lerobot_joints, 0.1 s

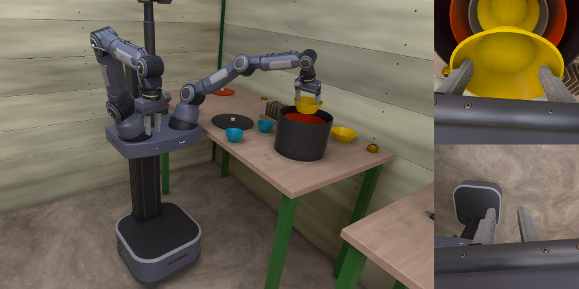R joints -14 20 -11 79 -16 84 -5, 481 -254 247, 0 0 -100, 18 -98 0, 30. L joints 14 47 3 24 -42 98 -108, 581 515 259, -3 35 -94, -100 -8 0, 92. Torso joints 588. Base. Camera 1369 -698 681, -69 58 -44, 62 78 6
{"right_j1.pos": -13.9, "right_j2.pos": 19.7, "right_j3.pos": -11.0, "right_j4.pos": 78.8, "right_j5.pos": -16.4, "right_j6.pos": 83.5, "right_j7.pos": -5.0, "right_grip.pos": 27, "left_j1.pos": 14.5, "left_j2.pos": 46.8, "left_j3.pos": 3.1, "left_j4.pos": 23.6, "left_j5.pos": -42.4, "left_j6.pos": 98.4, "left_j7.pos": -108.3, "left_grip.pos": 84, "t1.pos": 588.2, "forward.pos": 0.0, "left.pos": 0.0, "turn_left.pos": 0.0}

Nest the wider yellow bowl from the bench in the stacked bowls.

{"right_j1.pos": -13.9, "right_j2.pos": 19.7, "right_j3.pos": -11.0, "right_j4.pos": 78.8, "right_j5.pos": -16.4, "right_j6.pos": 83.5, "right_j7.pos": -5.0, "right_grip.pos": 27, "left_j1.pos": 15.9, "left_j2.pos": 44.5, "left_j3.pos": 3.2, "left_j4.pos": 33.4, "left_j5.pos": -41.7, "left_j6.pos": 92.0, "left_j7.pos": -104.0, "left_grip.pos": 85, "t1.pos": 588.2, "forward.pos": 0.0, "left.pos": 0.0, "turn_left.pos": 0.0}
